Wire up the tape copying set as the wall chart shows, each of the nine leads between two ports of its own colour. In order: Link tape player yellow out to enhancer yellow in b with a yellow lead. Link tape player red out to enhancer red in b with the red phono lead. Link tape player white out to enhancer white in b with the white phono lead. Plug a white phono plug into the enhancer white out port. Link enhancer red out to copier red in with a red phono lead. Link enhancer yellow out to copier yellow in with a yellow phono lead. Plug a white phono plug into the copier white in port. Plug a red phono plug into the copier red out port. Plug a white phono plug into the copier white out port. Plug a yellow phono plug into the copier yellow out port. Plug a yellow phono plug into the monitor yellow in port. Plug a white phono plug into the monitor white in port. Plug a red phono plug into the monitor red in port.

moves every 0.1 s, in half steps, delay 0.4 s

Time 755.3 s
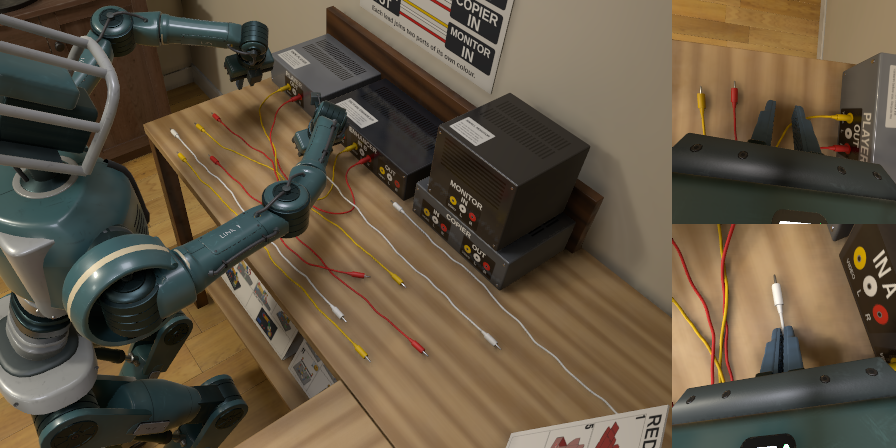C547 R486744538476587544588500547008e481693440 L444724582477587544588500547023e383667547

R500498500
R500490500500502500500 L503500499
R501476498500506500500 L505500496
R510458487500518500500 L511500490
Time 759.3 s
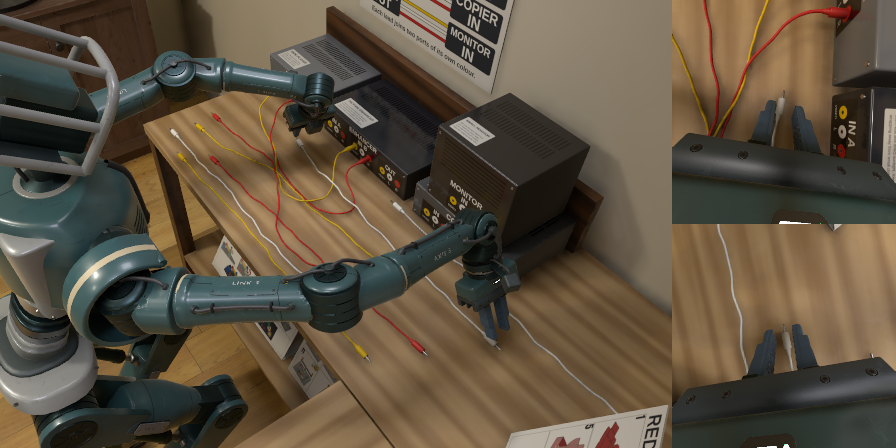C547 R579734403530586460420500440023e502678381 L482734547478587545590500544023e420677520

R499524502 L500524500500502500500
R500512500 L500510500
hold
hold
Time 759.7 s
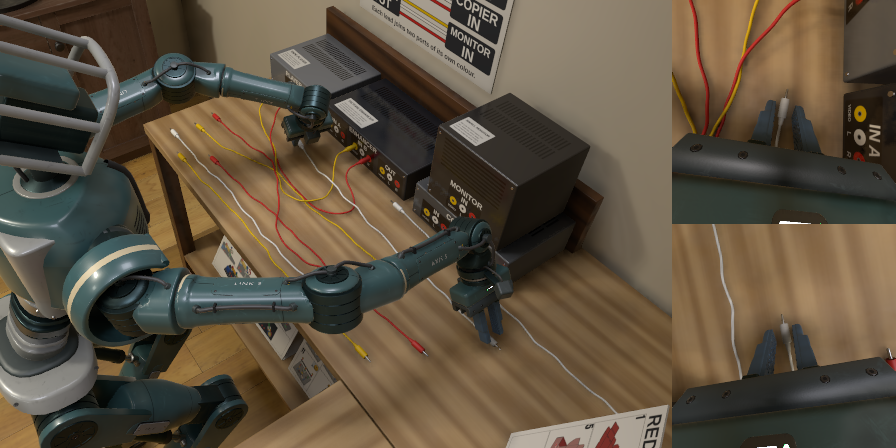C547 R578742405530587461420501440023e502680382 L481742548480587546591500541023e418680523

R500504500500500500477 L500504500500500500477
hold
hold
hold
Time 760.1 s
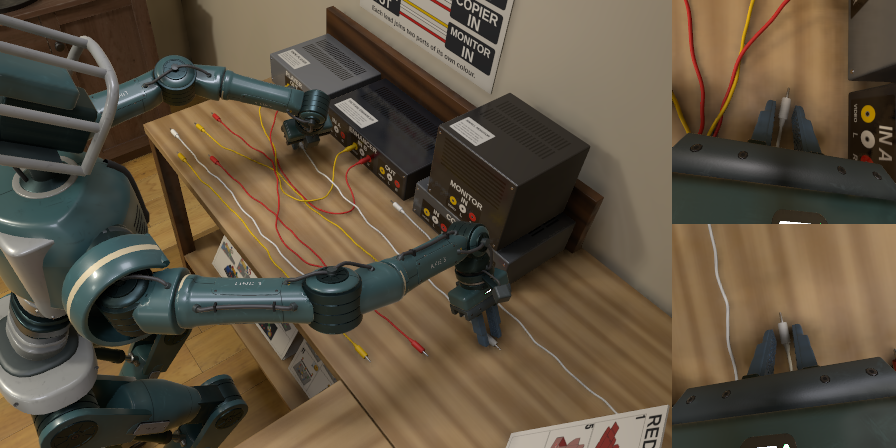C547 R577745405530587461420501440023e502681382 L481745548480587546592499540023e419681523

hold
hold
R497492501 L500498500
R493478500500498500500 L498490496
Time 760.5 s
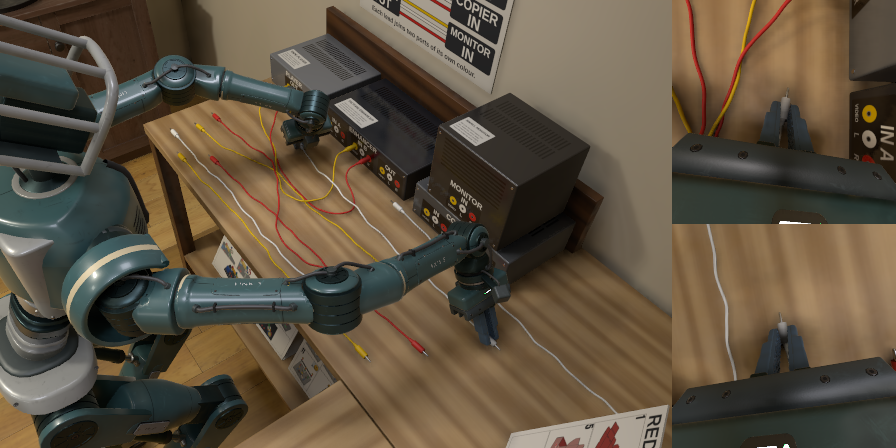C547 R577745405530587460420500441011e502682382 L481745548480586546592500540011e418681523

R483454497500496500500 L495478492500502500500
R473438498500494500500 L492468490
R464430513502488501500 L489460487500504500500
R453436535502482501500e491460473 L488454485500506500500
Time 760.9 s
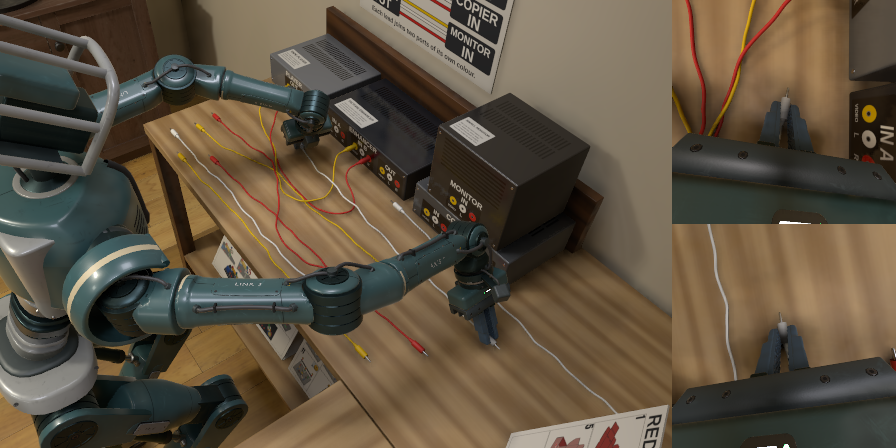C547 R577744405530587460420501440011e502681382 L481745547480586546592500540011e418681523

R444448564500474500500 L485450491500510500500
R440462587500468500500 L482448498500514500500
R436474604499462502500 L479450511500524500500
R435480610499460502500e499476532 L474456524500532500500
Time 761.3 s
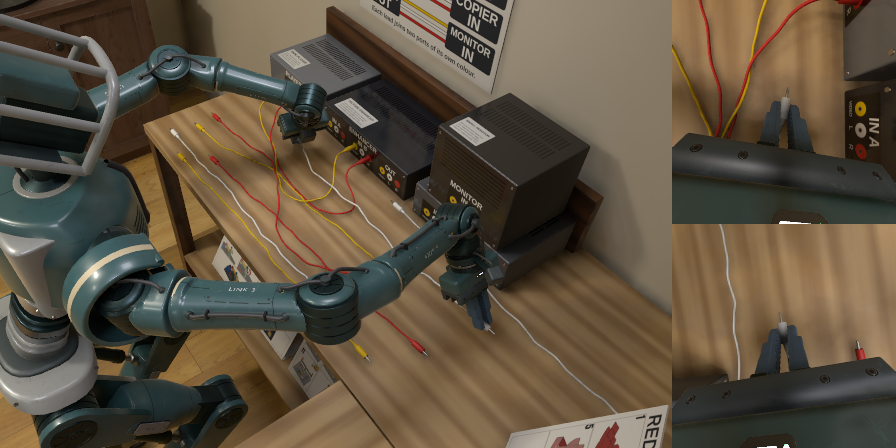C547 R571731407533587463424501435011e501675374 L479737545482586547593499538011e416676525

R433482614500460500500 L472462539500540500500
R432482615500460500500 L471470548500546500500
R434488616500458500500 L473478552500548500500
R435492617500458500500e498488557 L476486555502548501500
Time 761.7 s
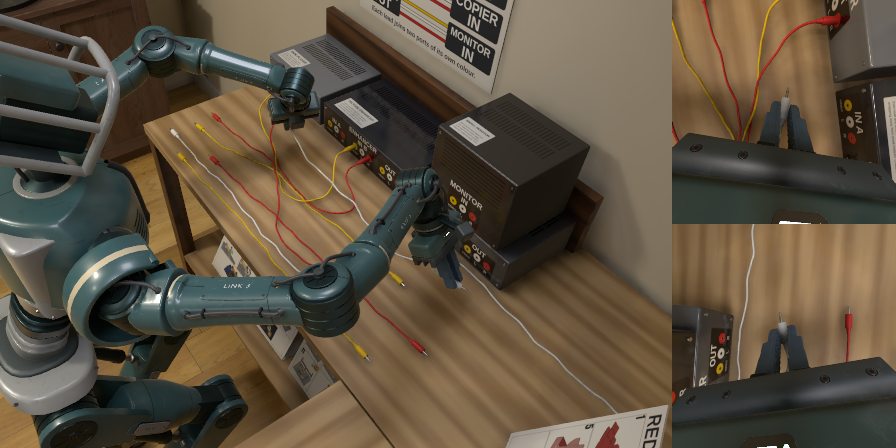C547 R558723426541587472443501418011e499669374 L475727546489586549597499524011e410668530

R435494617500460500500e495486562 L477492556502548501500
R435496617502460501500e493490566 L479500557500548500500
R437504619502458501500e491496569 L482508560500548500500
R439510620500458500500e487502574 L484514561502550501500
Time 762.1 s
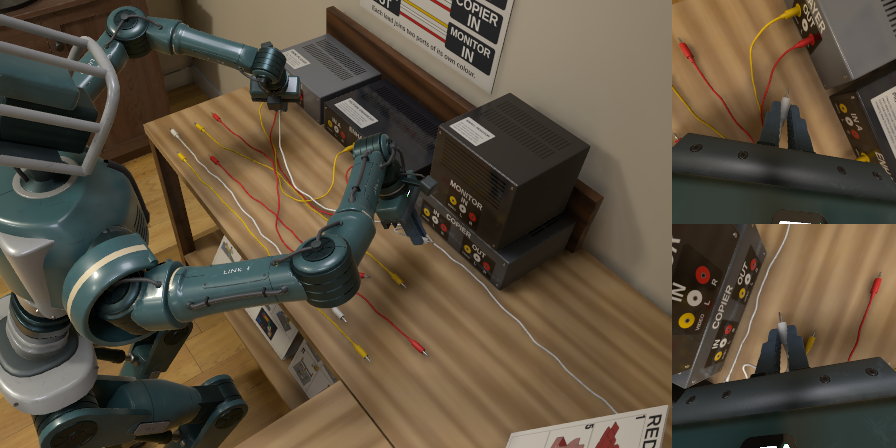C547 R543720450547587485469500405011e499666383 L469721556505586550600499491011e395663540

R440514621500458500500e485508578 L487520560502550501500
R441516619500460500500e481512577 L490524559500548500500
R441516619503460499500e477516580 L494528555500542500500
R441520619501460498500e472522581 L499530551501538498500
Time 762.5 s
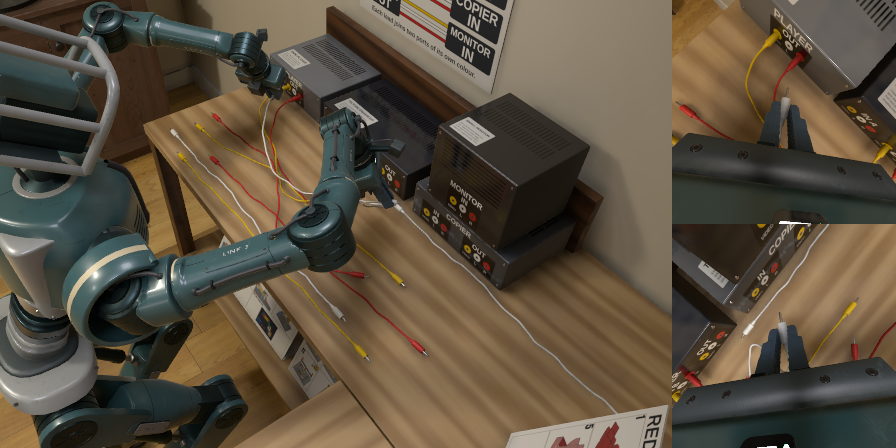C547 R529720475549587500499500400011e498664398 L465722568522586545590499457011e380665548

R444522615500460500500e467526581 L506530541501530498500
R452524609500462500500e464528574 L509530531500522500500
R471530590503468499500e471532559 L514528523502514501500
R492536568503474499500e478536543 L516526517502510501500
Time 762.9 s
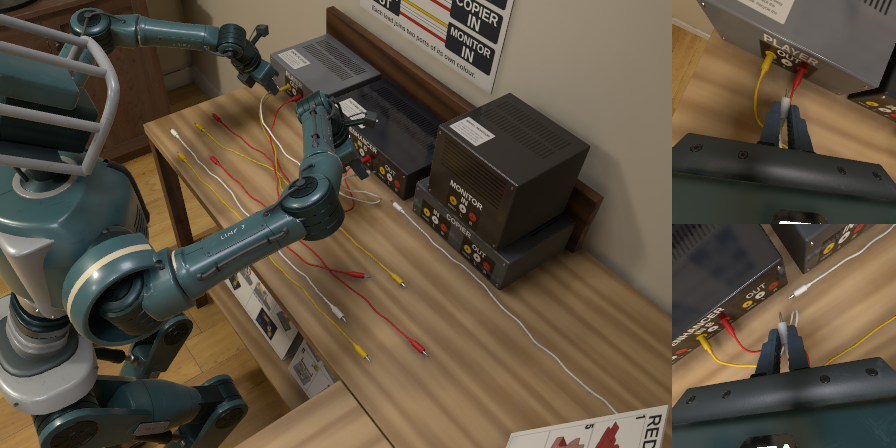C547 R517724500547587514528500404011e494666415 L463727580536586535571499430011e370671552

R511538544500482500500e484534530 L514522511
R519536526500490500500 L511518509500502500500
R518524513 L507510507
R513514506501498498500 L505506503500502500500
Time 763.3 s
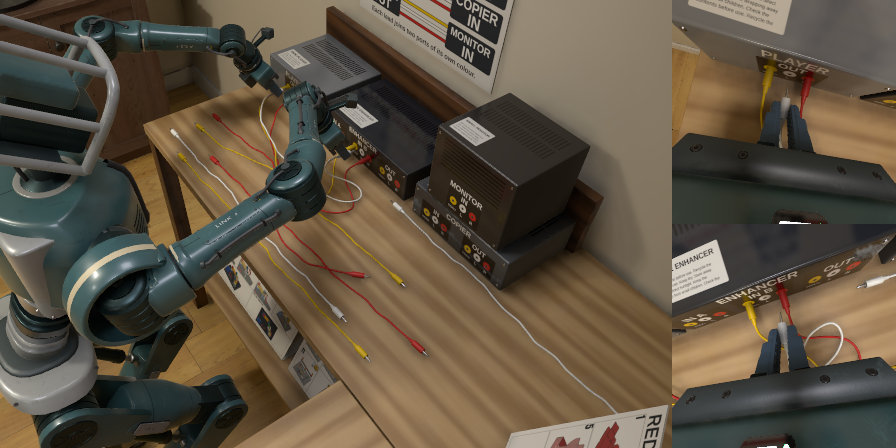C547 R508729521542587526552500414011e486672431 L465733586541586530560500420011e370676553

hold
hold
R500500500
hold
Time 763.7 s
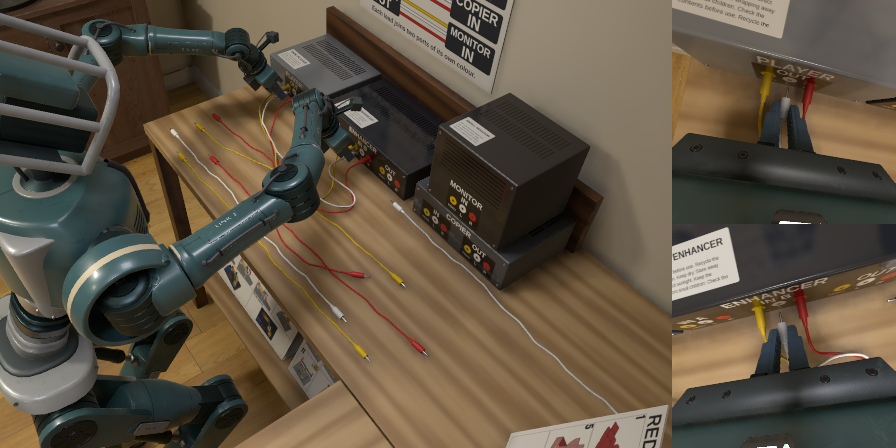C547 R511736527540587529557500418011e484678436 L467737588541586529558500419011e373678553

hold
R503504502 L505502503501500498500
R507508507 L509506508502500497500
R511508509 L513508510
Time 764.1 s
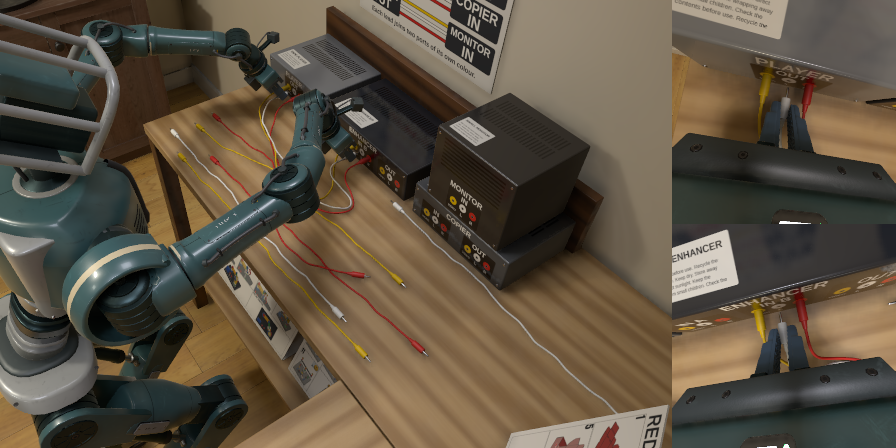C547 R511736527541587529558500418011e484679436 L468737588541586529558500418011e373678553

R511506509 L513506510
R515502509 L513502510
R517500510 L514500511
R521500515500498500500 L521500515
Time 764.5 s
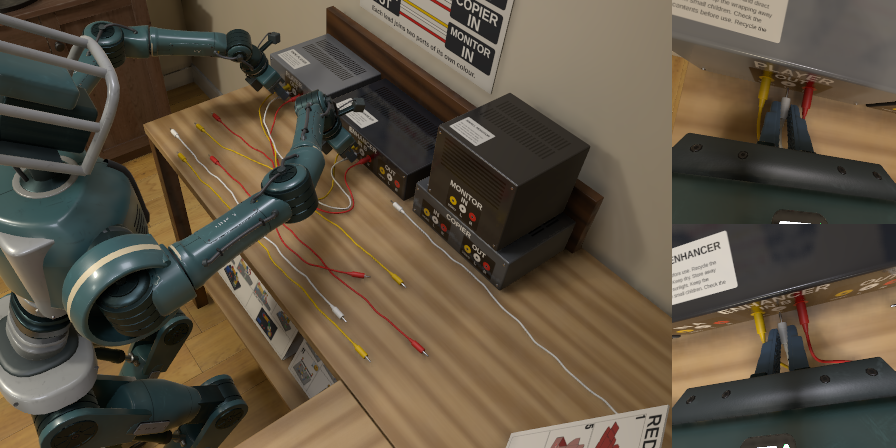C547 R512737527541587529558500418011e483680437 L469737589542586530558500418011e374678553

R523500516 L523500516
R521500515 L521500515
hold
hold
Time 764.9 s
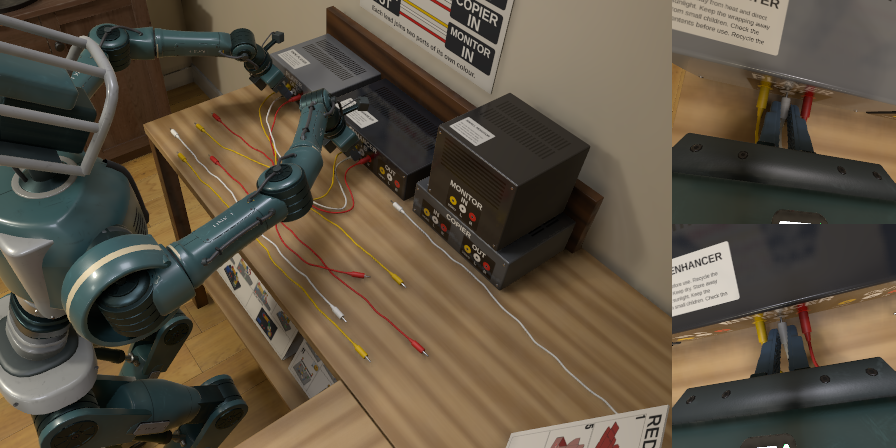C547 R515737529540587528558500418011e481682439 L471738591542586529558499418011e377679552

R505500503503500499500 L505500503502500497500
R498500499500500500500 L498500499501500498500
R497500498 L498500499500500500500
hold
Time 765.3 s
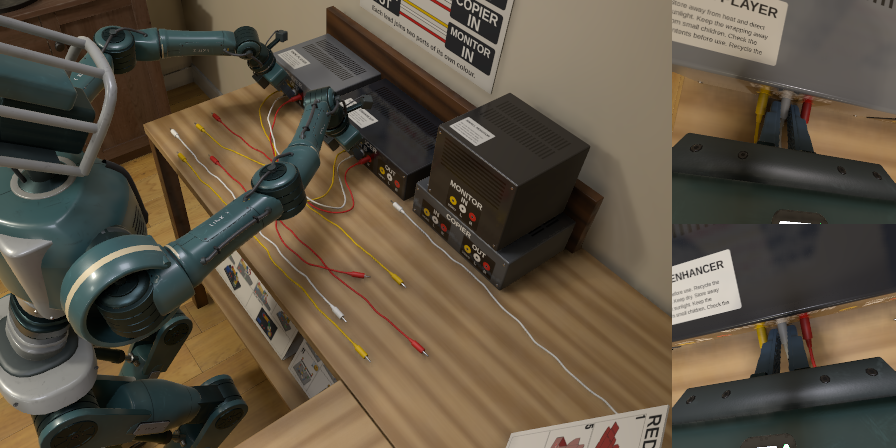C547 R516737530539588527558500419011e479683442 L472738592541586529558500418011e380680551

hold
R498500499499500502510 L500500500500500500510
R498500499499500502509 L498500499500500500509
hold
